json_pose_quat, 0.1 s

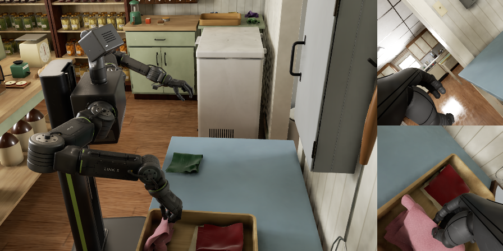R 307 -493 867, -30 4 -95, 95 -11 -30, 1, tips 13 35 102, 20 49 104, 5 48 104, -8 36 47, -18 35 43. L 406 318 927, 47 -16 -87, -82 28 -50, 34, tips 12 -16 104, 20 -62 106, 5 -63 105, -8 -34 55, -18 -33 50. Base. Camera 357 -1388 1675, 3 88 -47, 100 -5 -3
{"right": {"position": [0.307, -0.493, 0.867], "rotation": [0.114, -0.739, -0.657, 0.099], "gripper": 0.001, "thumb": [0.013, 0.035, 0.102], "index": [0.020, 0.049, 0.104], "middle": [0.005, 0.048, 0.104], "ring": [-0.008, 0.036, 0.047], "little": [-0.018, 0.035, 0.043]}, "left": {"position": [0.406, 0.318, 0.927], "rotation": [0.149, -0.562, 0.786, -0.211], "gripper": 0.034, "thumb": [0.012, -0.016, 0.104], "index": [0.020, -0.062, 0.106], "middle": [0.005, -0.063, 0.105], "ring": [-0.008, -0.034, 0.055], "little": [-0.018, -0.033, 0.050]}, "base": [0.000, 0.000, 0.000]}

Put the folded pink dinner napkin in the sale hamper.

{"right": {"position": [0.327, -0.497, 0.853], "rotation": [0.113, -0.745, -0.650, 0.103], "gripper": 0.000, "thumb": [0.014, 0.040, 0.100], "index": [0.019, 0.046, 0.103], "middle": [0.005, 0.044, 0.103], "ring": [-0.009, 0.036, 0.047]}, "left": {"rotation": [0.149, -0.562, 0.785, -0.212], "index": [0.020, -0.063, 0.105], "little": [-0.017, -0.032, 0.050]}}
